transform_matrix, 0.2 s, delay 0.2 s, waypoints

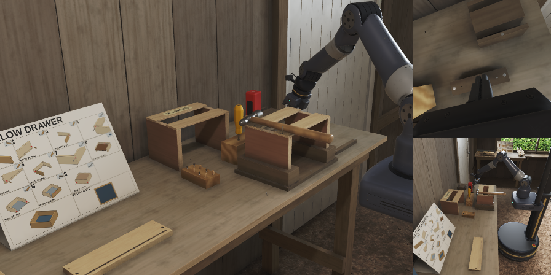R 659 -220 63, 42 0 -91, 0 -100 0, 2. Base. Camera -401 1343 714, 65 -67 -36, -73 -68 -3
matrix: 0.907 -0.004 0.420 0.659 -0.002 -1.000 -0.004 -0.220 0.420 0.002 -0.907 0.063; gripper: 0.002
base: 0.000 0.000 0.000

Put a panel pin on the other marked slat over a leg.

matrix: 0.907 -0.004 0.421 0.659 -0.003 -1.000 -0.003 -0.220 0.421 0.002 -0.907 0.072; gripper: 0.000
